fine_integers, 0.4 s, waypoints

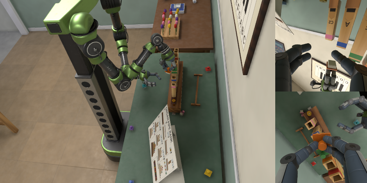R 451 6 362, 1 1 -100, -91 41 -1, 8, tips 0 -13 144, 12 12 147, -12 11 146. L 359 1 240, 86 -51 5, 51 86 0, 43, tips 0 31 145, 12 -29 146, -12 -29 146. Base. Camera 583 -1117 1481, -21 62 -76, 98 16 -14
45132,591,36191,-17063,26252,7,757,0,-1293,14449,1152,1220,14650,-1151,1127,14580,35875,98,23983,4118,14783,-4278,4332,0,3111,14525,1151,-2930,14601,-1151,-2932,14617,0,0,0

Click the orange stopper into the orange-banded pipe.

48021,10773,37354,-21603,22879,45,0,0,-407,14074,1151,363,14260,-1151,484,14313,35863,132,23987,4113,14812,-4247,4284,0,3126,14524,1151,-2940,14595,-1152,-2923,14610,-19,28,1
